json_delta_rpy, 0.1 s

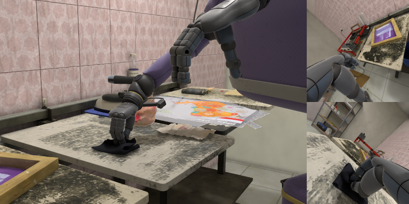R 348 -423 24, 26 18 -95, 79 52 32, 0, tips 17 27 105, 26 38 106, 7 38 106. L 349 -10 252, 0 0 -100, -100 0 0, 83, tips 17 11 104, 26 -92 107, 7 -92 107. Camera 640 399 299, -43 -89 -19, -90 43 0

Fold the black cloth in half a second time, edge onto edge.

{"right": {"position": {"x": -0.2, "y": -0.2, "z": 0.9}, "rotation": {"roll": -0.9, "pitch": 1.6, "yaw": 0.0}, "thumb": {"thumb_x": -1.0, "thumb_y": -7.7, "thumb_z": 2.0}, "index": {"index_x": 0.0, "index_y": 10.0, "index_z": 3.0}, "middle": {"middle_x": 0.0, "middle_y": 9.6, "middle_z": 1.9}}}
